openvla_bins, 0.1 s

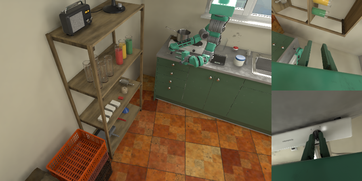R 542 -577 2454, 38 -21 90, -91 -28 32, 15. L 366 -329 1684, -60 -38 71, -13 -82 -55, 30. Base. Camera 2218, -1 -73 -69

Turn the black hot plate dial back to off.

124 130 119 126 127 129 88 128 128 128 128 128 128 74 128 128 128
